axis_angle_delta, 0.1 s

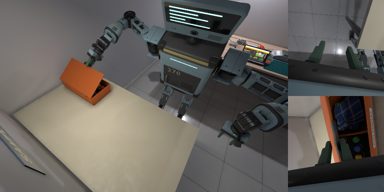R 341 -648 216, 60 -35 -72, -76 2 -65, 23. L 336 389 150, -6 2 -100, -18 -98 0, 54. Base. Camera 861 131 831, -59 -32 -74, -52 85 6

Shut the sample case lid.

right position: -1.2 0.0 -1.9; rotation: 0.12 -0.98 0.16 3.1; gripper: 2.3
left position: 0.0 0.0 0.0
base: 0.0 0.0 0.0
